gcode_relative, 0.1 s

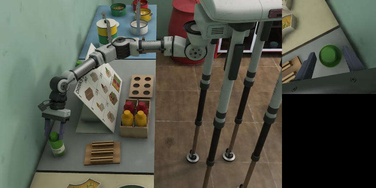R 914 305 125, 21 53 -82, 93 -38 0, 60. Base. Camera 563 1164 1065, -3 -76 -65, -100 7 -3

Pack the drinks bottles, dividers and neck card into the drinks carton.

G91 G1 X0.0 Y0.0 Z0.0 A0.0 B0.0 C0.0 S23.1
